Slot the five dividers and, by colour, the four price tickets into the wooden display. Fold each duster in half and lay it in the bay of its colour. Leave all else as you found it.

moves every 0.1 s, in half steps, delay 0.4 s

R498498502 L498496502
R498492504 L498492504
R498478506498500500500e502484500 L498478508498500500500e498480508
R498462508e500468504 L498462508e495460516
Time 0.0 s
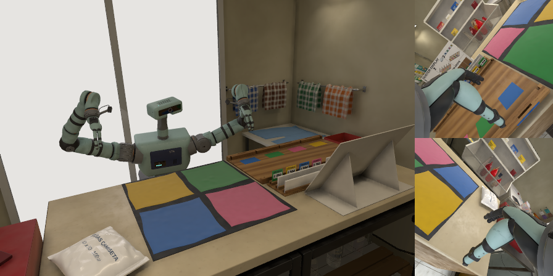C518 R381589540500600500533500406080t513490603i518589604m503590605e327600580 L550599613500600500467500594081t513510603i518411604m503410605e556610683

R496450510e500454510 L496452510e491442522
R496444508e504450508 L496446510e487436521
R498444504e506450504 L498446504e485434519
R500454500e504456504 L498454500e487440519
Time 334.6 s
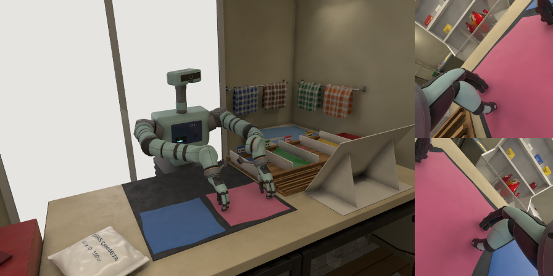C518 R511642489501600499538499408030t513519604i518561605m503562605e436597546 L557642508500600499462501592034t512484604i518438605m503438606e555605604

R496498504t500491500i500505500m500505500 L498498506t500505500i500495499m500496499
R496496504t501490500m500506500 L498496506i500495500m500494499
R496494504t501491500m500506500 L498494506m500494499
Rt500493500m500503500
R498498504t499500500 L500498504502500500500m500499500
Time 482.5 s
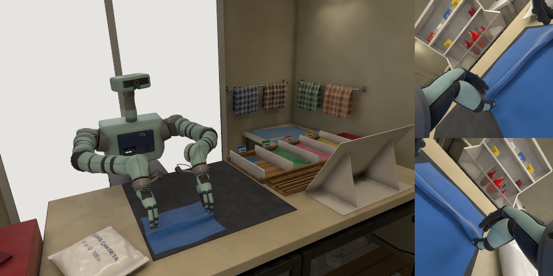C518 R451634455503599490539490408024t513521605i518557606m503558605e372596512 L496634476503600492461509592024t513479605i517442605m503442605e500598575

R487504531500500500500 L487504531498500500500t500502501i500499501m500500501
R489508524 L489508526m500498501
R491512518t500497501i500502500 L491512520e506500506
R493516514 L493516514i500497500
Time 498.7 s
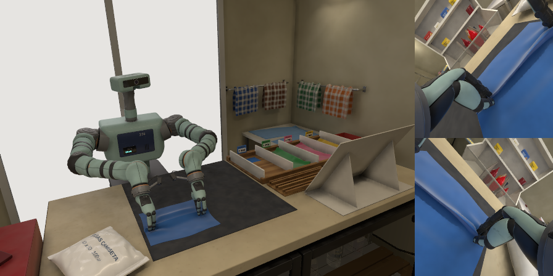C518 R449641457503600493539492408002t513525605i517539604m504540605e370600512 L490642477503600493461507592001t513476604i517462604m503461604e499602574

hold
Lt501489498i498505498m501504499
Ri500495498
Rm500496499 Lt501489497i499506497
hold
Rt501515495i499493497m500496498 Lt501487496i500508496m500505497
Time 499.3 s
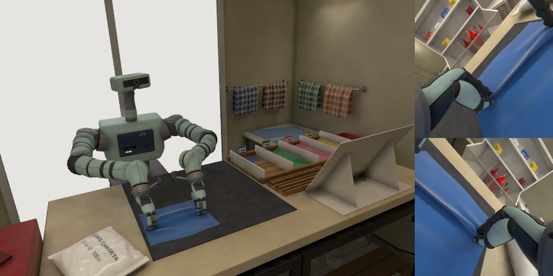C518 R449641457503600493539492408001t513526605i517539604m504540605e370600512 L490642477503600493461508592000t513474604i518462604m504461605e499602574

R496500502t502522493i498489495m500493497 L500500500t502481493i498511494m501507496
R496498502t502523492 L498496502t502480493m501508496
R496494500i498489495 L498492502i496510495
R496490502t502523491i497488494m502493496 L498488504i497511495
R496486504 L498486506t502480493
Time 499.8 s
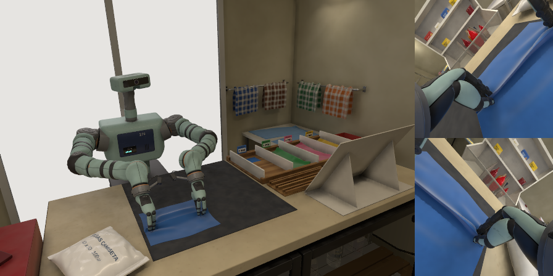C518 R449641457503600493539492408001t513526605i517539604m504540605e370600512 L491642477503600493461508592000t513474605i519462604m503461606e499602574

R496486504 L498486506i498512494
R498490504 L498488504t502479492
R498492504
L500494502
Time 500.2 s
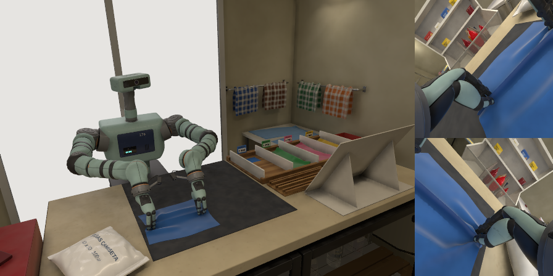C518 R449641457503600493539492408000t513527605i519538604m503536604e369600511 L491641477503600493461508592000t513474605i517462604m503463605e499601574

hold
L498496504
hold
hold
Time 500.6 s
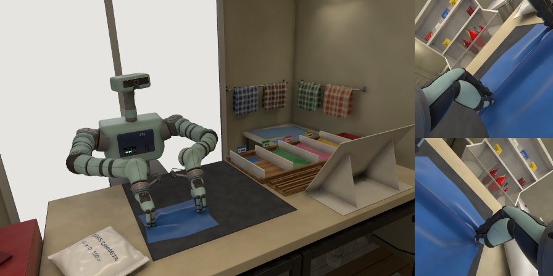C518 R449639457503600493539492408000t513528605i518538604m503536604e369599511 L490639477503600493461508592000t513474605i518463604m502462605e500601574

hold
hold
hold
hold
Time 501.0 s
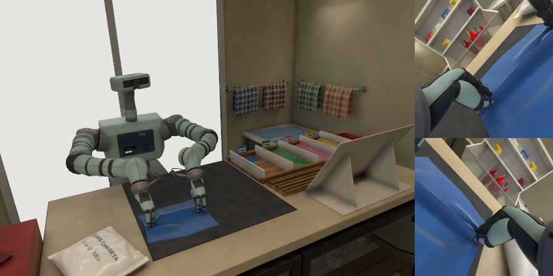C518 R449639457503600493539492408000t513528605i518538604m503536604e369599511 L490639477503600493461508592000t513474605i518463604m502463605e500601574

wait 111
R498492504 L498494504
R498488504502500500500 L498488504502500500500
R496486504 L498484506
R496484506502500500500 L498484506502500502500
R498480506504500502500 L498482506502500502500
R498478506 L498478506504500500500
R498478508502500500500 L498478508504500500500
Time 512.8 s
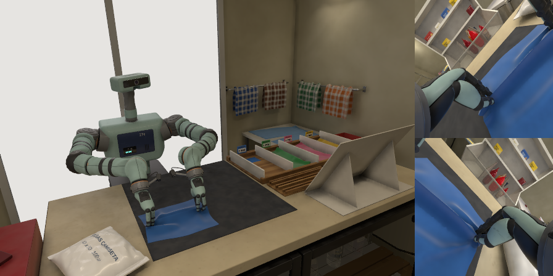C518 R449638457502600494539493408000t513528605i518538604m503536604e369598511 L490638477503600494461507592000t513474605i518463604m502463605e499600574

R496478506504500500500 L498478506502500502500
R496480506504500502500 L498478506502500502500
R496482506 L498482506
R496484506 L498486506502500500500
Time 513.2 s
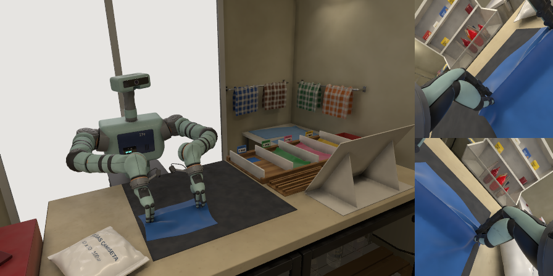C518 R449634458501600496539495408000t513528605i518538604m503536604e369596511 L490634478502600496461504592000t513474604i518463604m502463605e499598574

R498486504502500500500 L498488504
L498492504502500500500
hold
hold
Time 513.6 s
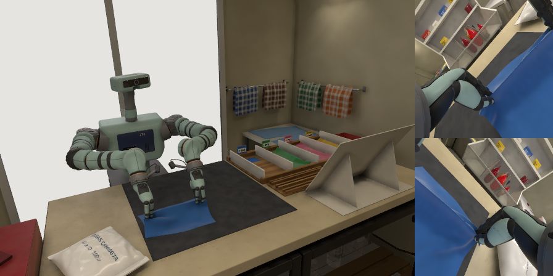C518 R448630459500600498539498408000t513528605i518538604m503536604e370594512 L490631479501600497461503592000t513474604i518463604m502463605e499596574

hold
hold
hold
hold
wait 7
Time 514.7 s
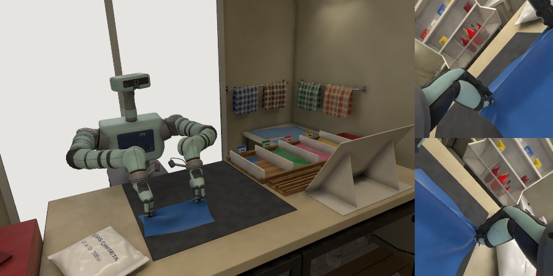C518 R448629459500600498539498408000t513528605i518538604m503536604e370594512 L489630479500600498461502592000t513473604i518463604m502463605e499595573

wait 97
R498490504 L498488504
R498472504e510500508 L498472504e488498497
R498456504498500500500e515500515 L498458504498500500500e478498497
R496454506e521494521 L498452504e472492497
R496464506e523492523 L500462506e468490497
R498478502e525502521 L498478504e470498495
R500496500500500500500e523516515 L500496500e478512489
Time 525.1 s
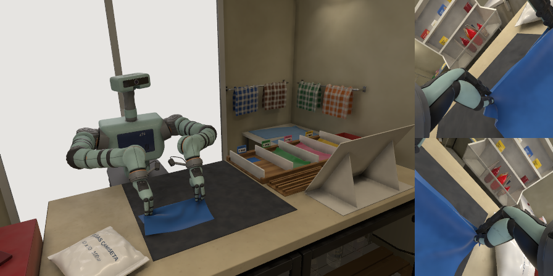C518 R448627459500600499539498408000t513528605i518538604m503536604e370593512 L489627479500600498461502592000t513473604i518462604m502463605e498595573

L502504498502500500500e486514493
hold
hold
hold
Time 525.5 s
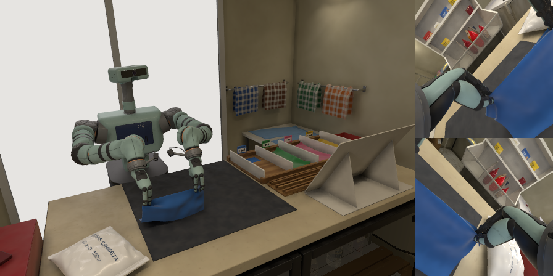C518 R448618459500600498539498408000t513528605i518538604m503536604e374592516 L489619480500600498461502592000t513473604i518462604m502463605e493593573

R496494508500500500500 L498494508
hold
R498496502
hold
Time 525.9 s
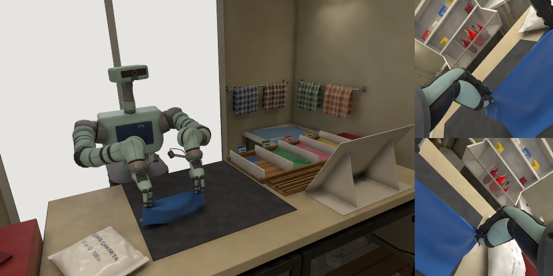C518 R448620459500600498539498408000t513528605i518538604m503536604e375594517 L490620478500600499461501592000t513473604i518463604m502463605e491595572

hold
hold
hold
hold
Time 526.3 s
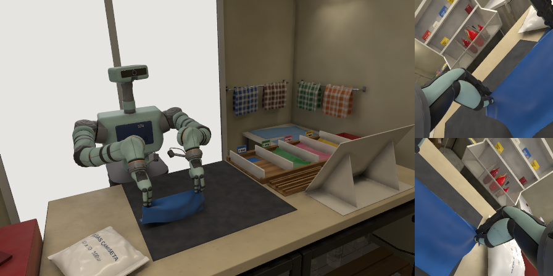C518 R448619459500600498539498408000t513528605i518538604m503536604e375594517 L489620479500600499461501592000t513473604i518463604m502463605e492595573

R498484504 L498484504
R498472504 L498472504500498500500
R496468504502498500500 L498468506
R496468504502496500500 L498468506500498500500
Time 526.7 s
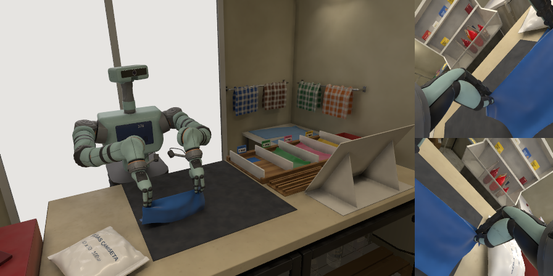C518 R448619459500600498539498408000t513528605i518538604m503536604e375594517 L490620479500600499461501592000t513473604i518463604m502463605e492595573

R498466506 L498466506500496500500
R496464506500496502500 L498466508502496500500
R496464508502494502500 L496464508502496500500
R496464508500494500500 L496464510502494500500
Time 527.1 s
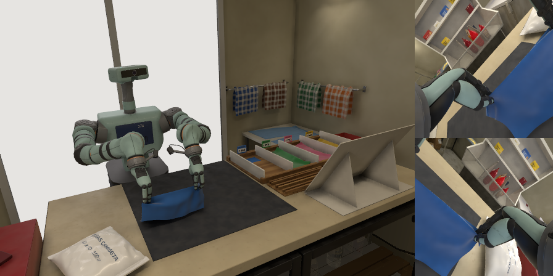C518 R448615459500600499540499408000t513528605i518538604m503536604e376592517 L489616479500600499460501592000t513473604i518463604m502463605e491593572

R492462508500492500500 L491464514502494500500
R488460507500490500500 L485462519502492500500
R486462507500488500500 L477462525502490500500
R482464505500486500500 L471462527500490500500
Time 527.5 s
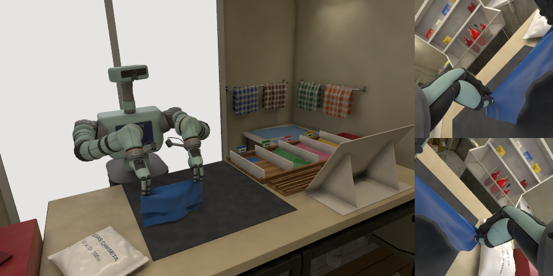C518 R448608460499600500543500410000t513528605i518538604m503536604e377588517 L489609480500600500457500590000t513472604i518463604m502463605e490589571

R478466503500484500500 L467464526502490502500
R476468501500484500500 L463468524504488502500
R472470499500484500500 L455472522502486500500
R466472494500484500500 L449472520502486500500
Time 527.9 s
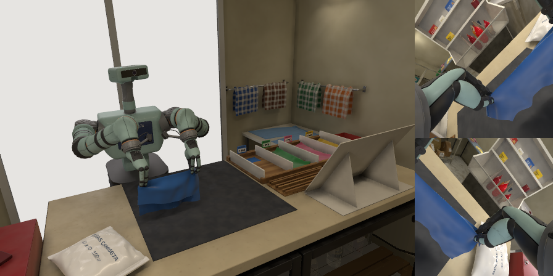C518 R446600461499600500550500413000t513528605i518538604m503536604e375585516 L486601483499600501452499588000t513472604i518463604m502463605e490585571

R462474492500482500500 L445474515504486502500
R462478490500482500500 L441476515504484502500
R462482490500482500500 L443480513502482502500
R464484490500480500500 L445484511502484502500
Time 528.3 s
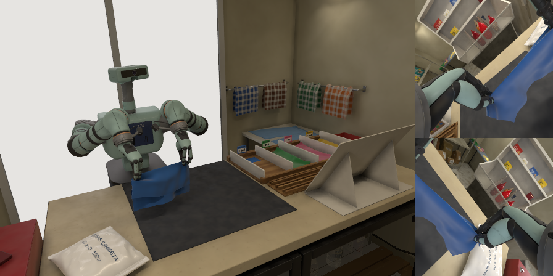C518 R441594460499600500560500420000t513528605i518538604m503536604e371582515 L478594488499600501444498583000t513472604i518463604m502463605e488582570

R469488489500480500500 L445488511504484502500
R470490491500480500500 L447490512504484502500
R472490491500482500500 L449490512502484502500
R474492491500482500500 L451492510502484504500
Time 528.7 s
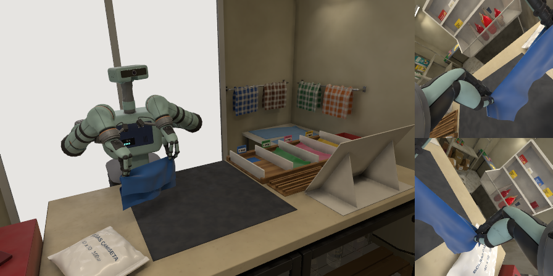C518 R433590457499600499571500429000t513528605i518538604m503536604e366581514 L465590490497600503434496575000t513472604i518462604m502463605e481577567

R476492493500482500500 L456492508502486504500
R478492495500484500500 L460492508502486502500e462474498
R480492495500484500500 L462494508502486502500
R482494495500484500500 L464494506502488504500e458472500
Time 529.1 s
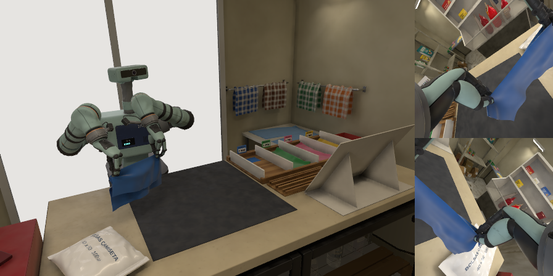C518 R426588454500600500580500441000t513528605i518538604m503536604e363580513 L453588492495600505425493566000t513472604i518462604m503463605e472573565

R482496495500486502500t502522492 L468494506502490504500e462472502
R484494495500488502500 L470494507500490502500
R488494497498490500500 L474494505500490502500
R488498499498490500500 L476498505502492502500
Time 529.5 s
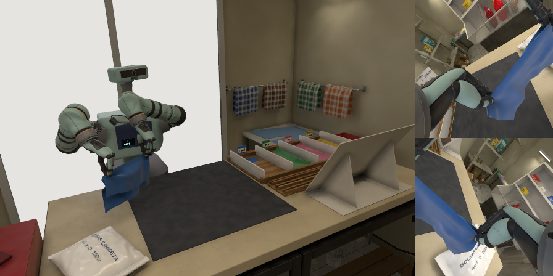C518 R421587452500600500588500452000t513528605i518538604m503536604e363577513 L443587492492600506418490557000t513472604i518462604m503463605e463567564

R488496497500490500500 L476496505502492502500
R490496500500490500500 L478498505500492502500
R494498504 L488498505
hold
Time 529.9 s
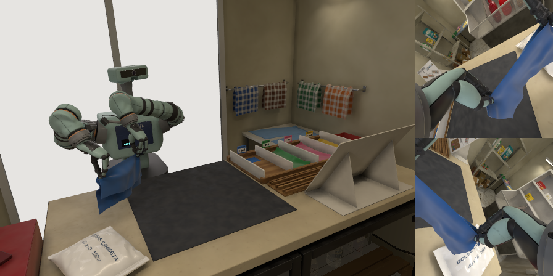C518 R418586449500600500592500461000t513528605i518539604m503537604e364574514 L436587492489599506414488550000t513472604i518462604m503463605e454563565

hold
hold
hold
hold
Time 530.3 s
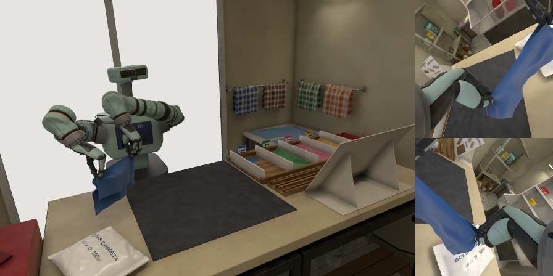C518 R416586448500600500594500467000t513528605i518539604m503537604e367568516 L431587492488599506412486545000t513472604i518462604m503463605e447562565

hold
hold
hold
hold
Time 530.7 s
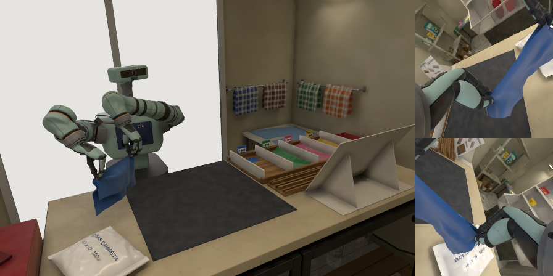C518 R416586448500600500594500467000t513528605i518539604m503537604e367568516 L431587491488599506412486545000t513472604i518462604m503463605e447562565

hold
hold
hold
hold
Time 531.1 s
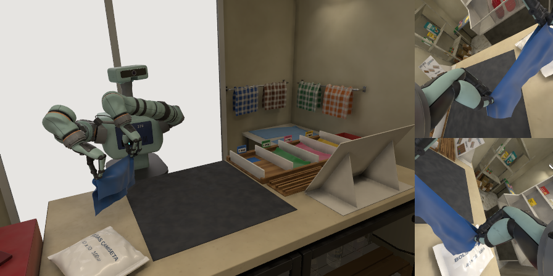C518 R416586448500600500594500467000t513528605i518539604m503537604e367568516 L431587491488599506412486545000t513472604i518462604m503463605e447562565

hold
hold
hold
B496503506
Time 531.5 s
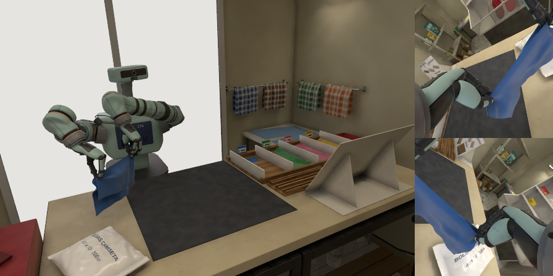C518 R416586448500600500594500467000t513528605i518539604m503537604e367568516 L431587491488599506412486545000t513472604i518462604m503463605e447562565

B486512521
R501494514 B474521538
B467526548
B467526550
B472522541
B483514525
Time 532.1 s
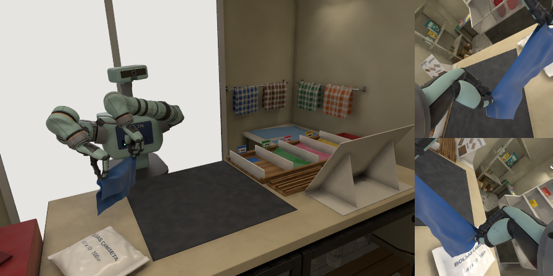C518 R421588450500600501595500470000t513528605i518539604m503537604e371568519 L435588494488599506410487542000t513472604i518462604m503463605e450562570

B496506511
B504507512
B507514524
B510523537
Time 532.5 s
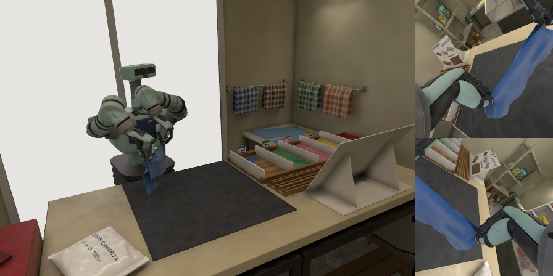C518 R451584478499600498599500483000t513528605i518539604m503537604e389568533 L458586523486599503406486530000t513472604i518462604m503463605e460562595

B513531549
B515537558
B517542566
B518544571
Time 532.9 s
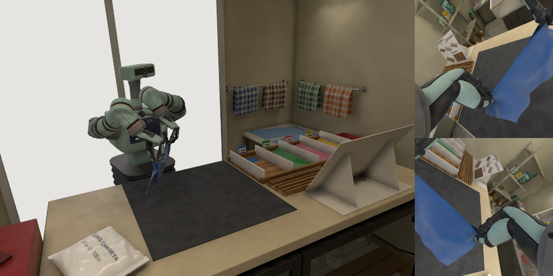C518 R459588478501600501599499488000t513528605i518539604m503537604e399568536 L464588524488599504404487524000t513472604i518462604m503463605e465562601

B518545573
B518546573
B517545571
B516541566
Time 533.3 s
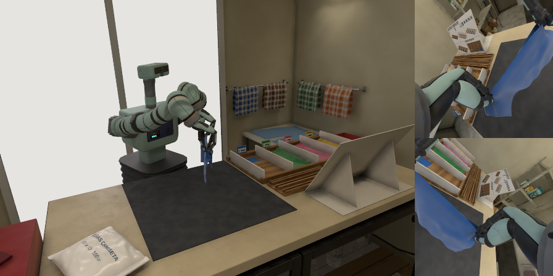C518 R507586500500600499600500506000t513528605i518539604m503537604e434568542 L504586546486599500401486508000t513472604i518462604m503464605e490562619

B515537559
B513531549
B510524538
B507516526
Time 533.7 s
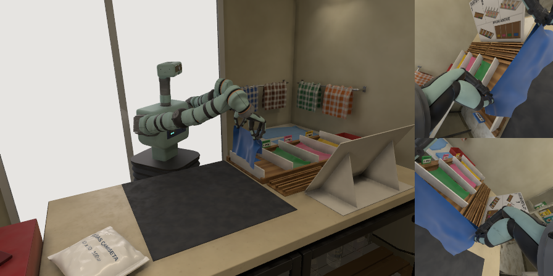C518 R557587532500600500596500528000t512528605i518539604m503536604e477568559 L544587576487599498402486486000t513472604i518462604m503464605e513562646

B503507512
hold
hold
hold
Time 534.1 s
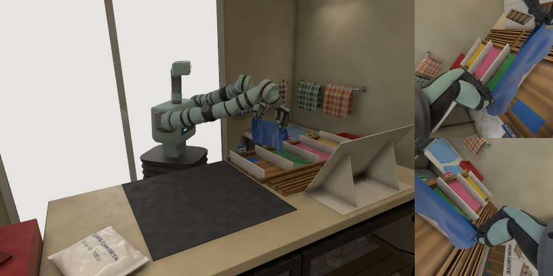C518 R588586564500600499591501542000t512528605i518539604m503536604e504568576 L568587606487599495405486471000t513472604i518462604m503464605e526562668

hold
hold
hold
hold
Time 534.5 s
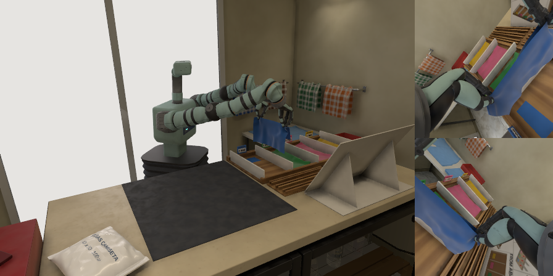C518 R590586567500600500590500544000t512528605i518539604m503536604e507569579 L569587608487599495406487468000t513472604i518462604m503464605e528562671

hold
R492498504
hold
hold
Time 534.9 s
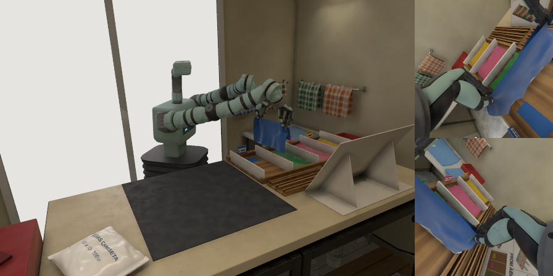C518 R591586567500600500590500544000t512528605i518539604m503536604e507568579 L570587609487599495406486468000t513472604i518462604m503464605e528562671

R496498506
hold
hold
hold
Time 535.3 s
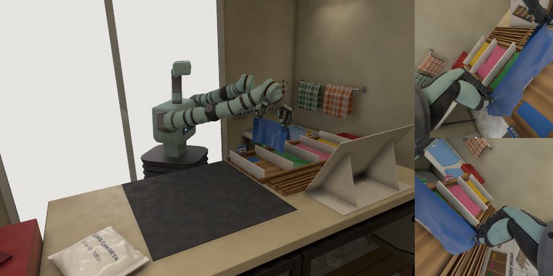C518 R590586567500600500590500544000t512528605i518539604m503536604e507569579 L569587608487599496406487469000t513472604i518462604m503464605e528562671

hold
hold
hold
hold
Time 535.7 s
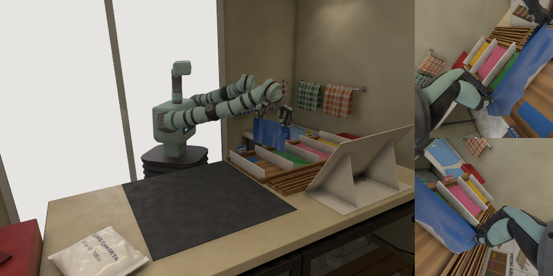C518 R590586567500600500590500544000t512528605i518539604m503536604e507568579 L570587608487599495406486469000t513472604i518462604m503464605e528562671

hold
hold
hold
hold
